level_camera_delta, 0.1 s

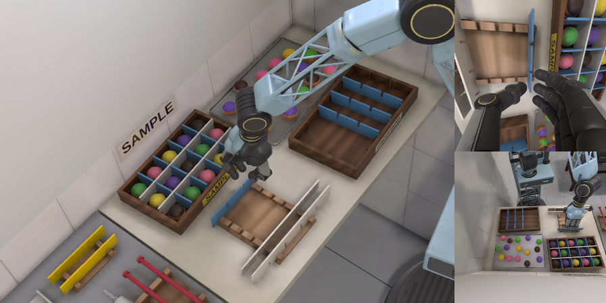R -122 1392 1077, -15 98 14, -74 -20 65, 12, tips 0 -19 176, 30 17 178, 0 17 178, -30 17 178. Base. Camera 1508, -10 77 63, 99 13 0

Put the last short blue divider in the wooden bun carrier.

R467506479500497501501t500499500i500500500m500500500r500500500
